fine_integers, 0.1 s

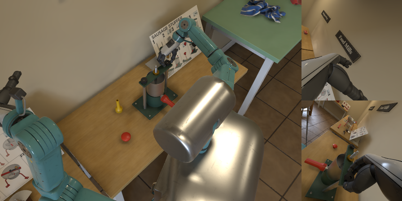R 342 -569 1029, -1 1 -100, 66 75 0, 29, tips 15 25 125, 24 69 125, 6 69 125. L 540 131 1561, 64 -76 -11, -75 -65 14, 96, tips 15 12 123, 21 -106 124, 4 -106 125. Base. Camera 44 336 2048, 23 -52 -82, -92 -40 0
34192,-56946,102893,-11027,-29333,-46,2928,1522,2456,12465,2368,6867,12544,635,6902,12519,54044,13125,156086,18250,-6987,15321,9600,1514,1194,12311,2122,-10563,12425,409,-10616,12530,0,0,0

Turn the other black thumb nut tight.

34238,-56896,102903,-11031,-29330,-50,879,1930,6054,10932,2148,5236,12028,534,5370,11880,54078,13156,156068,18250,-6982,15318,9600,1512,1192,12312,2122,-10561,12426,409,-10614,12531,16,6,2
